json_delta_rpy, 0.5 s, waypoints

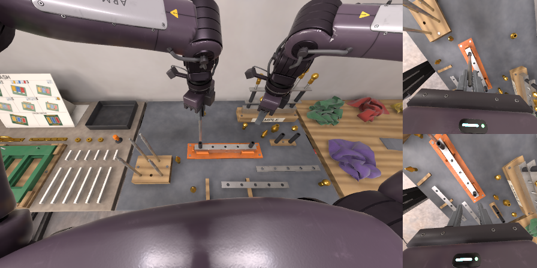R 424 -262 1141, 0 0 -100, 81 -58 0, 36. L 451 -41 1151, 1 0 -100, 81 -58 1, 11. Base. Camera 126 -10 1520, 55 -6 -83, -11 -99 0

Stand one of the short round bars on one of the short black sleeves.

{"right": {"position": {"x": 0.2, "y": -0.2, "z": -0.2}}, "left": {"position": {"x": 0.5, "y": 0.6, "z": -42.3}, "rotation": {"roll": 0.1, "pitch": 0.6, "yaw": 0.0}, "grip": 0.00}, "base": {"forward": 0.0, "left": -0.1, "turn_left": 0.0}}
